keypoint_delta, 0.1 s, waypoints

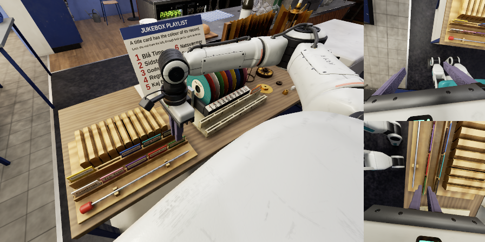R -18 428 312, 0 100 0, -53 0 85, 18. L -343 241 -109, 0 100 0, 68 0 74, 128. Base. Head -41 49. Camera 1303, 0 75 66, 100 0 0

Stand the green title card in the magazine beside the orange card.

R501505500499501500499501500 L500500501 B500500500 E500499
